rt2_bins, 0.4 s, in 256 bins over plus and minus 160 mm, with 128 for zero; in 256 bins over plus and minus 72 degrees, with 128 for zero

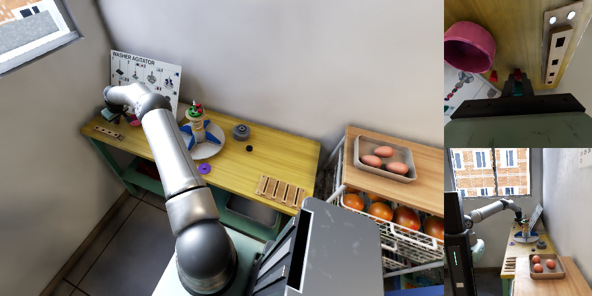R 748 -387 27, 49 -8 -87, 16 99 0, 15. Camera -37 80 712, 25 -58 -77, -92 -40 0

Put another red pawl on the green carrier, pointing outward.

0 113 126 165 128 128 129 232
